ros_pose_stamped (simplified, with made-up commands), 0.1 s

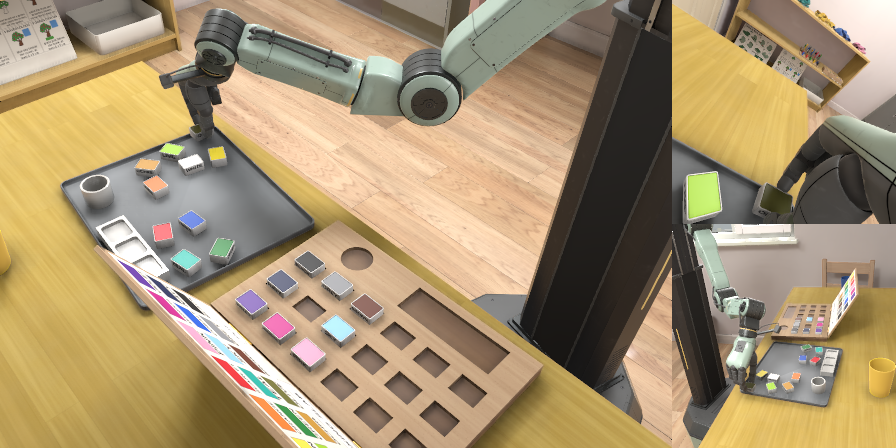R 587 -468 901, 0 0 -100, 0 -100 0, 13, tips 20 33 148, 21 78 150, 8 52 86, -13 49 76. Base. Camera 865 564 1607, -36 -64 -68, -87 49 0
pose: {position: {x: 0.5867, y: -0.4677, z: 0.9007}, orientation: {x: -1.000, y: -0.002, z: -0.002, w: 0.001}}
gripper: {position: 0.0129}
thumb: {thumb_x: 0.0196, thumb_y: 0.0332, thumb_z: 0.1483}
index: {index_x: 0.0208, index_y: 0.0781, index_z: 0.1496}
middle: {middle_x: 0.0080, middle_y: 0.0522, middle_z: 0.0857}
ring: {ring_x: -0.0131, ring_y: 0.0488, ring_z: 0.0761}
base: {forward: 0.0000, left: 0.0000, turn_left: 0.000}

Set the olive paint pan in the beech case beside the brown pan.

pose: {position: {x: 0.5864, y: -0.4614, z: 0.9258}, orientation: {x: -1.000, y: -0.024, z: -0.002, w: 0.001}}
gripper: {position: 0.0000}
thumb: {thumb_x: 0.0202, thumb_y: 0.0382, thumb_z: 0.1472}
index: {index_x: 0.0213, index_y: 0.0739, index_z: 0.1484}
middle: {middle_x: 0.0080, middle_y: 0.0522, middle_z: 0.0817}
ring: {ring_x: -0.0131, ring_y: 0.0488, ring_z: 0.0737}
